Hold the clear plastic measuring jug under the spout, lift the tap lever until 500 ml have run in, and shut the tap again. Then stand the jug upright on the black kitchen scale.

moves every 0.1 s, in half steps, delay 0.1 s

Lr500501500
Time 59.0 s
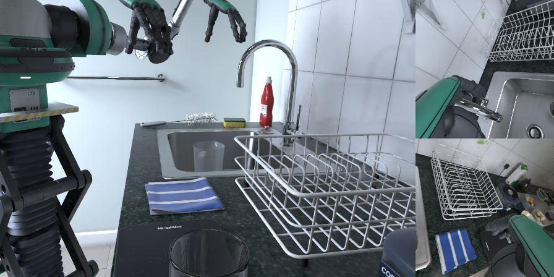C514 R464496425500600501583500444096t515488623i521606624m504606625r487607622l472604602e391463372 L508486507499600500417499556096t515512623i521394624m504394625r487393622l472396602e444492566

L492500501t500494501i500506501m500506500r500506500l500504502
L478500504500498498500t500489501i500511501m500512500r500512500l500509504
L457506510498496496500t500489501i500512501m500512500r500512500
L438516516497494494500t500488500i500512500m500512500r500512500
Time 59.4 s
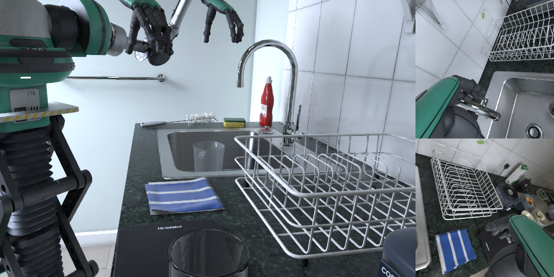C514 R464496425500600501583500444096t515488623i521606624m504606625r487607622l472604602e391463372 L505486508500600500416500555087t515504624i521403626m504402625r487402622l472402605e444494566

R498498500 L436544520497492494500t500488500i500511500m500512500r500512500l501505503e465594491
L450576523497490492500t500488500i500511500m500512500r500512500l501510503e434598500
L465600527497490492500t500487500i500511500m500512500r500512500l501514503e409600502
L477608530497490492500t500489500i500512500m500512500r500512500l500516501e399602488
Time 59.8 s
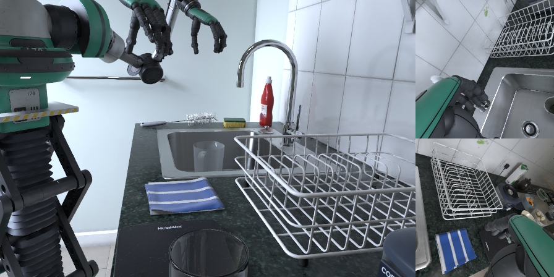C514 R464496424500600501583500444096t515488623i521606624m504606625r487607622l472604602e391463372 L494497512507600497413507550059t515490624i521417626m504417625r488417622l473411609e437513564

L481610528497490492500t500499500i500502500m500501500r500505500l500508500e394598474
L484608525497488490500t500492499i500504499m500502499r500505500l500506500e385588465
L484608525497488490500t499500500i500503500m500503500l500501500e377574460
L486608525497490492500t500497500l500502500e372560456
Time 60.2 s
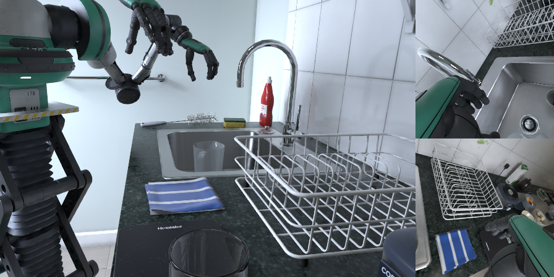C514 R464496425500600501583500444096t515488623i521606624m504606625r487607622l472604602e391463372 L491519517514599495411514542043t515482624i521424625m504423625r488425622l473423609e415533560

L485610527495490491500t500499500i500501500m500500501e370544448
L485608527495488489500t501485498i500506499m500502500e373530444
L484610525497488490500t500498500i500501500m500501500e377506460
L484610523497490490500t500494499i500504499m500504499e385474489
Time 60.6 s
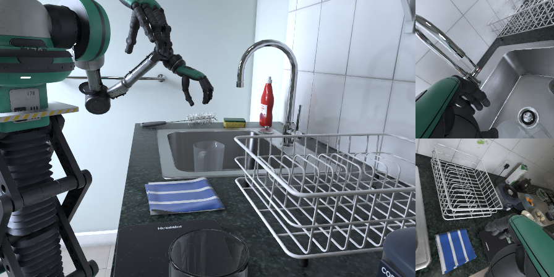C514 R463496425500600501583500444096t515488623i521606624m504606625r487607622l472604602e391463372 L488542522521598493409522535032t515474624i521429625m504426626r488427622l473424609e389542550

L484604523495490491500t500506501i500497501m500501500e403456511
L486592523495490491500i500498500e427458509
L490574517497492492500e452478496
L495552512499496494500
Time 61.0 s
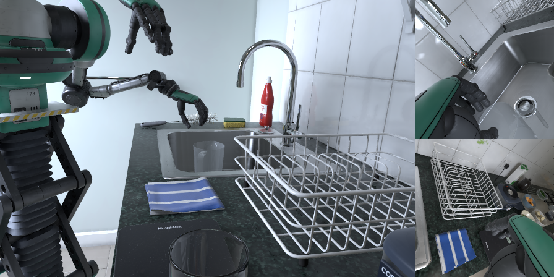C514 R463496425500600501583500444096t515488623i521606624m504606625r487607622l472604602e391463372 L485562527527596492408528528035t515478624i521428625m504428625r488427622l473424609e369536550

L497530506498498496500
hold
hold
hold
